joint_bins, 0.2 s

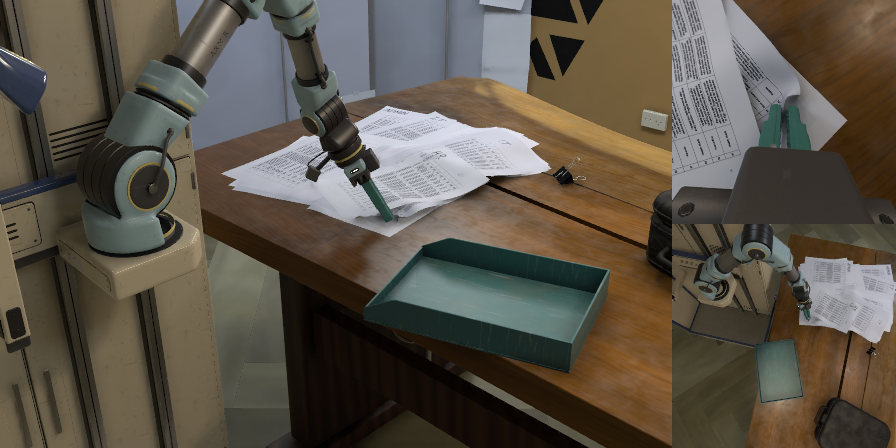R joints -5 41 7 118 -86 26 131, 700 -122 766, 36 -31 -88, -65 -76 0, 6. Torso joints 595. Camera -365 -1265 1520, 57 69 -44, 76 -65 -4

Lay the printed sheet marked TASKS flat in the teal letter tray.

128 128 128 127 130 129 127 17 128
